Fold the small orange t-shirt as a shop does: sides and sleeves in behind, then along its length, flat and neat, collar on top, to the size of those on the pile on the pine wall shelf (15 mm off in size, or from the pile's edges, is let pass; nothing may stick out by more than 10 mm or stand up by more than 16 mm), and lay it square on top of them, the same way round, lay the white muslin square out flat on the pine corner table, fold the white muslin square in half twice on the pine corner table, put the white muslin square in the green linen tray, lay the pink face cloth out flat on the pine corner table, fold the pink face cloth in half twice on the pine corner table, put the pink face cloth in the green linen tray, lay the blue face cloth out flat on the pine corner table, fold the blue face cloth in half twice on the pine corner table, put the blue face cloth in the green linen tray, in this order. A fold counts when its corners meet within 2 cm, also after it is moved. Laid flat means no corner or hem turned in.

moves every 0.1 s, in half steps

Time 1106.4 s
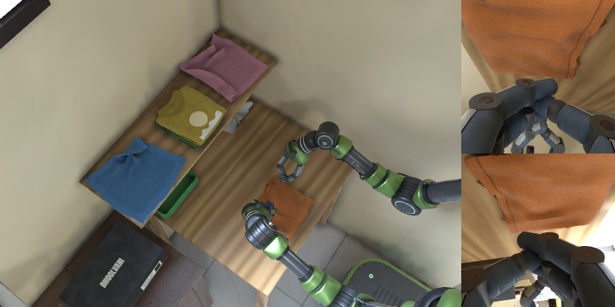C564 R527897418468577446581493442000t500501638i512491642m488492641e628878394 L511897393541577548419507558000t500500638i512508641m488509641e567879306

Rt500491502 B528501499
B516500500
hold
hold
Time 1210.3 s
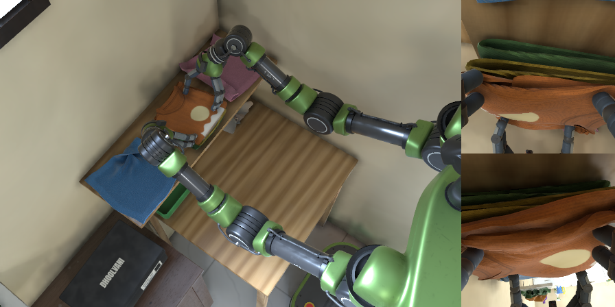C564 R458826460470579446584494445101t500440645i512557646m488558647e555818438 L441827430537579550416505554100t500560645i512443646m488442647e496825350

Lt500499500
hold
hold
R502500499t500502501 L502496499
R502486499i500502501 L502484499
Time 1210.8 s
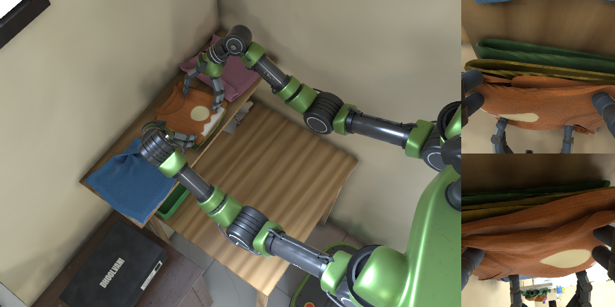C564 R458826460470579446584494445100t500440645i512557646m488558647e555818438 L441827430537579550416505554100t500559645i512443646m488442647e496826350

R502474499 L502470499
R501462497i500502500 L502460499
R503454497 L504454499
R505452496i500501500 L505452496
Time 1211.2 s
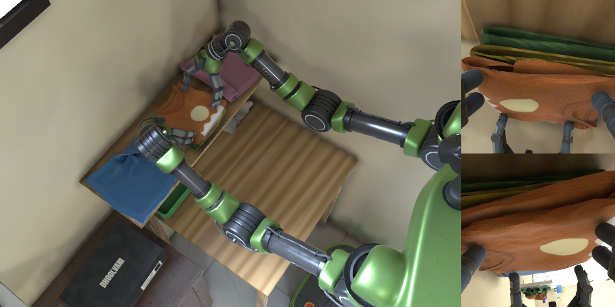C564 R458821460471579446584493445100t500442646i512559647m488558647e555816439 L440822430538579549416507554099t500559645i512443646m488442647e495822351

R505452496t500504500i500498500m500497500 L505452496
R503456497t500499500i500499500m500500499 L503456497
R504468499m500501500 L502468499
Rm500502500
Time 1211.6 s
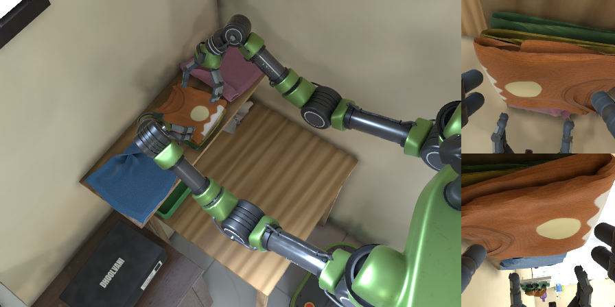C564 R458815460471579446584493445099t500442646i512558647m488558646e553812439 L441816430538579549416507554099t500559645i512443646m488442647e493819352

R502490499t500499499
hold
hold
hold
R504500499499500498500t500505500i500496500m500496500 Lt500496500i500505500m500504500
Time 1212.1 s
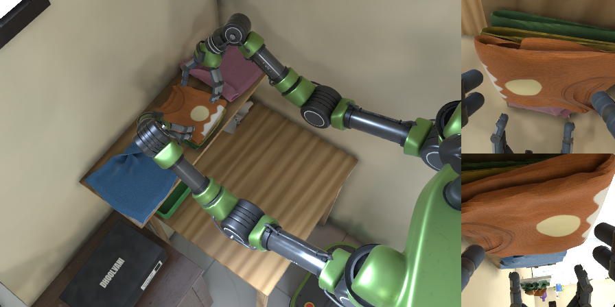C564 R458815460471579446584494445100t500441645i512558647m488558647e553811440 L441815430538579549416507554099t500559645i512443646m488442647e493818352

Rt500513500i500489500m500488500 L502498499499500498500t500488500i500512500m500512500
Rt500513500i500489500m500488500 Lt500488500i500512500m500512500
R502500499497500499500t500513500i500489500m500488500 L502500499t500488500i500512500m500512500
Rt500512500i500488500m500488500 L503500501499500498500t500488500i500512500m500512500
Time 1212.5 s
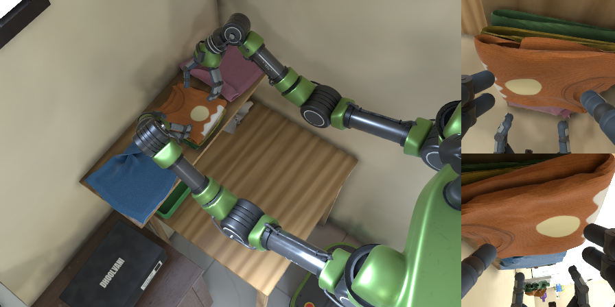C564 R458815460471579445584492446076t500454645i512548647m488547647e553811440 L440815430539578548416508554076t500547645i512454646m488454647e493817352

R504498499497500499500t500512500i500488500m500488500 Lt500488500i500512500m500512500
R504498501499500498500t500512500i500488500m500488500 L503500501497500499500t500488500i500512500m500512500
R504498501499500496500t500512500i500488500m500488500 L503500501497500497500t500488500i500512500m500512500
Rt500505500i500488500m500489500 Lt500499500i500501500m500501500
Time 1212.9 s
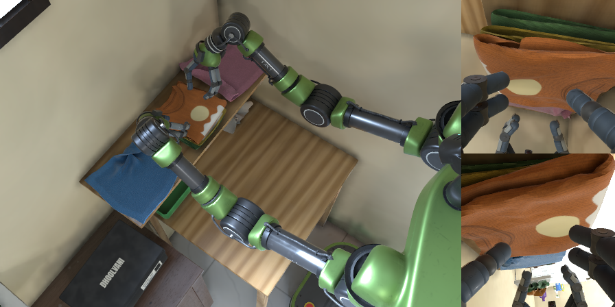C564 R458815461472578444583491446049t500468645i512535647m488534647e553810440 L440815431539579548416509554049t500533646i512468647m488467647e493817352

Rt500505500i500495500m500495500 L502500499t500491498i500507499m500507499
R502500499499500498500t500503500i500494500m500495500 L502500499499500498500t500496500i500503500m500503500
Rt500507499i500496499m500496499 L502500499499500498500i500505500m500505500
R502498499497500497500t500502500i500497500m500498500 L503500501499500498500t500499500i500501500m500501500
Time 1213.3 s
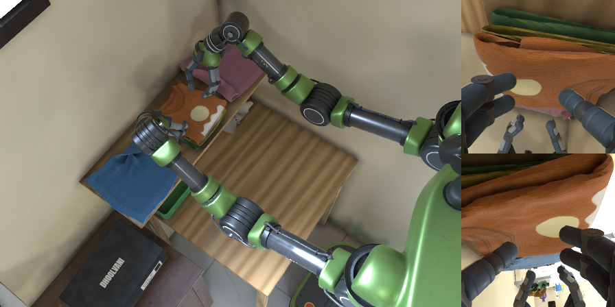C564 R458815461473578444583490446038t500473645i512528647m488527647e553809440 L440816431540578547416511554039t500528645i512472646m488471646e492816352

R504498499t500506499i500495499m500495499 L503500501499500498500t500487497i500510498m500511498
R504498501t500498500i500500501m500500501 L503500501499500498500t500499500i500502500m500502500
R504500501499500498500i500501500 L503500501497500497500t500493498i500506499m500506499
R504500501499500498500i500502500 Lt500506502i500497501m500497501
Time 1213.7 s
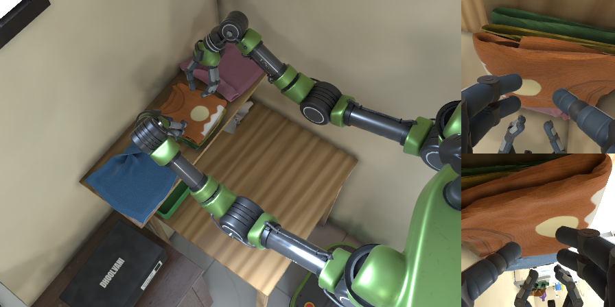C564 R458815461474578443583488446033t500475645i512525647m488525647e553808441 L440816432542578547417512554028t500522644i512477646m488477646e492815353

R504498499499500496500m500501500
R504498499 L504500499499500498500
R502498499 L502500499499500498500
R502500499499500498500 L503500501499500496500
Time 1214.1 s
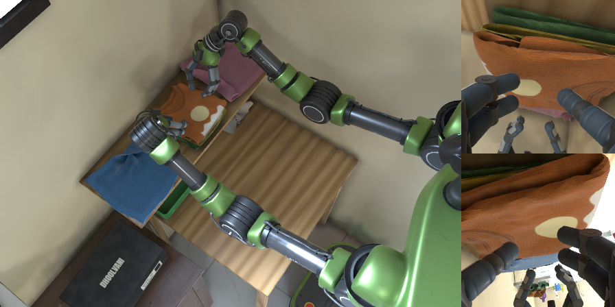C564 R458815461476578442583486446035t500473645i512526646m488526647e552806441 L440816432543578546417514554034t500526646i512475646m488475646e492814353

hold
R504498499499500498500
R504498499
hold
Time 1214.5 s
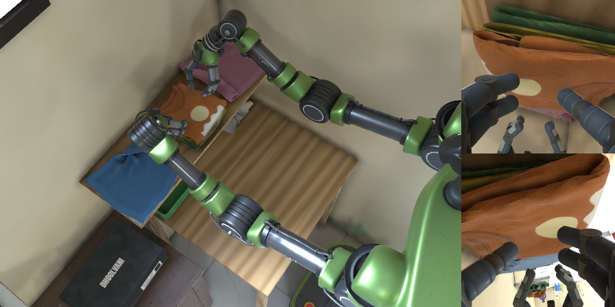C564 R458815461476578442583485446035t500473645i512526646m488526647e552805441 L440816432544578545417515554034t500527646i512475646m488475646e492813353

hold
hold
R504514499 L503512497
R504528499 L503528497
R504542499 L503540497
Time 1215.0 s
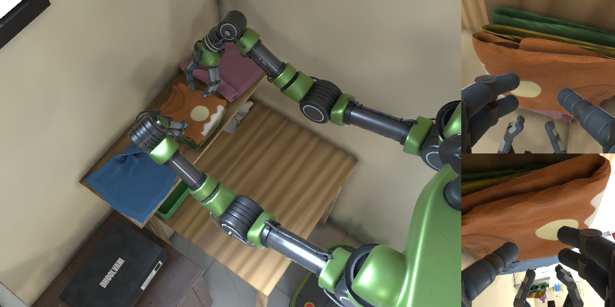C564 R458817462477578442583485446035t500473645i512526646m488526647e552806441 L440818432544578545417515554034t500527646i512475646m488475646e492814353

R504544499 L502544499
R503536497 L502536499
R503528497 L502526499
R503518497 L504518499
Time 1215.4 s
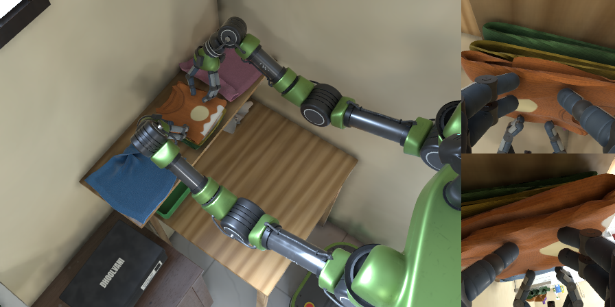C564 R458823462477578442583485446035t500473645i512526646m488526647e553810440 L440824432544578545417515554034t500527646i512475646m488475646e493818352

R503514497 L503512497
R504514499 L503512497
R502514499 L502512499
L502510499
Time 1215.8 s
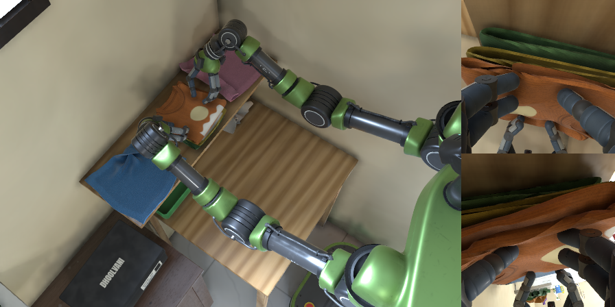C564 R458826461477578442583485446035t500473645i512526646m488526647e554812440 L440826432543578545417515554034t500526646i512475646m488475646e494819352

Rt500500501
Lt500501500
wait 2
Ri500499501
Rt500499500
hold
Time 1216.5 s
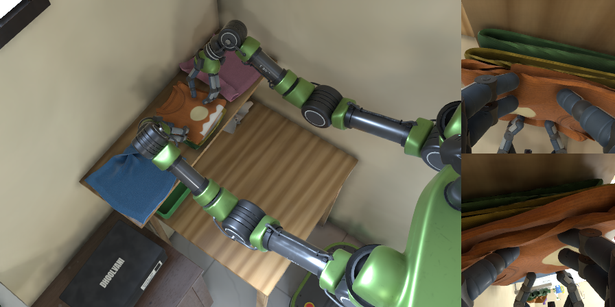C564 R458826462476578442583485446035t500474646i512526647m488526647e554811440 L440826432543578546417515554034t500526645i512475646m488475646e494819352

Ri500499500 Lt500502500i500500501
Rt500496500i500502500m500502500 Lt500506500i500496501m500496500
Rt500486500i500512500m500511500 Lt500516500i500486500m500488500
R503502497501500502500t500475499i500523499m500519500 L504504499501500502500t500527499i500475499m500480500
R503502497501500504500t500464498i500535498m500525500 Lt500538498i500464497m500475500
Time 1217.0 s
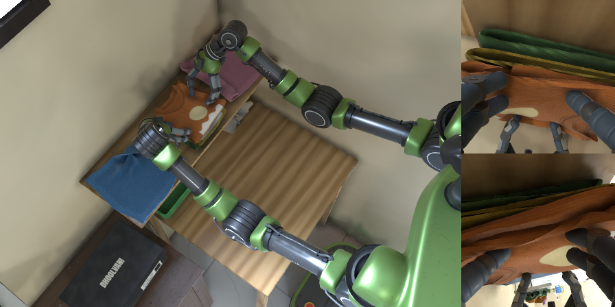C564 R458826461476578442583485446059t500461645i512538647m488537647e554812440 L440826432543578546417514554061t500539645i512459647m488462647e494819352

Rt500456495i500543495m500528500 L502504499501500504500t500546495i500464497m500472500
R500502500501500504500t500452490i500545491m500529499 Lt500548490i500475499m500471500
R498504501503500503500t500462489i500528495m500523499 L500506500501500502500t500539489i500485501m500481500
Rt500475491i500506501 L500506500501500502500m500487499
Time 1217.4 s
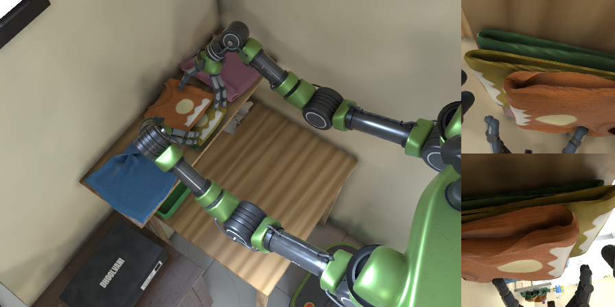C564 R458826461474578443583488446126t500412637i512584641m488570647e554814440 L441826432541578547417512554126t500589637i512427646m488431647e494821352

R502502499503500501500t500491496i500492505 Lt500508497
R506498498501500502500t500501502i500490505 L503498497501500502500t500498503
R507498496501500504500t500508505i500493503 Lt500492506
Rt500511507 L505496496501500502500t500488507m500499500
